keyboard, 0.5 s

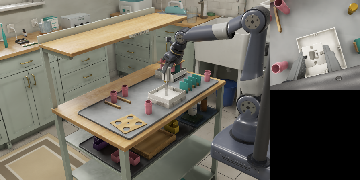R 135 571 1452, -34 88 32, 69 0 73, 36. Base. Camera 761, -2 42 91, 100 5 0

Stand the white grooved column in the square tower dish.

> f10 x9
